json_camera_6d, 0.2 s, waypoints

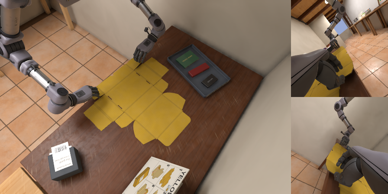R -307 -9 1054, 22 22 95, 67 -74 2, 19, tips 16 35 122, 22 69 125, 5 70 125, -13 70 122, -33 71 110. L -45 -250 1201, -29 69 66, 59 -42 69, 19, tips 16 -35 122, 22 -69 125, 5 -69 125, -13 -70 122, -33 -71 110. Base. Camera 1769, 5 -48 -87
{"right": {"position": [-0.307, -0.009, 1.054], "rotation": [-0.709, -0.635, 0.309, 0.672, -0.741, 0.019], "gripper": 0.019, "thumb": [0.016, 0.035, 0.122], "index": [0.022, 0.069, 0.125], "middle": [0.005, 0.070, 0.125], "ring": [-0.013, 0.070, 0.122], "little": [-0.033, 0.071, 0.110]}, "left": {"position": [-0.045, -0.250, 1.201], "rotation": [-0.755, -0.592, 0.283, 0.588, -0.419, 0.692], "gripper": 0.019, "thumb": [0.016, -0.035, 0.122], "index": [0.022, -0.069, 0.125], "middle": [0.005, -0.069, 0.125], "ring": [-0.013, -0.070, 0.122], "little": [-0.033, -0.071, 0.110]}, "base": [0.000, 0.000, 0.000]}

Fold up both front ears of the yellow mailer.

{"right": {"position": [-0.304, -0.006, 1.067], "rotation": [-0.709, -0.634, 0.310, 0.671, -0.741, 0.020], "gripper": 0.029, "thumb": [0.015, 0.025, 0.124], "index": [0.022, 0.070, 0.125], "middle": [0.005, 0.070, 0.125], "ring": [-0.013, 0.070, 0.122], "little": [-0.033, 0.071, 0.110]}, "left": {"position": [-0.049, -0.240, 1.210], "rotation": [-0.755, -0.592, 0.283, 0.588, -0.420, 0.691], "gripper": 0.029, "thumb": [0.015, -0.025, 0.124], "index": [0.022, -0.070, 0.126], "middle": [0.005, -0.069, 0.125], "ring": [-0.013, -0.070, 0.122], "little": [-0.033, -0.071, 0.110]}, "base": [0.000, 0.000, 0.000]}
